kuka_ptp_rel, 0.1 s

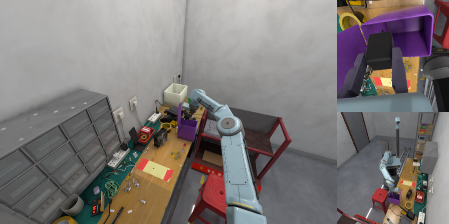R joints 17 73 64 43 147 -84 64, 807 23 979, 24 12 -96, -32 -93 -19, 39. Torso joints 555. Base. Camera 28 185 1559, 82 0 -58, 0 -100 0

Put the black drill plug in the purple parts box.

PTP_REL {A1 -0.24, A2 1.12, A3 -0.40, A4 -0.34, A5 -0.37, A6 0.50, A7 -0.25}
GRIP(0.5)
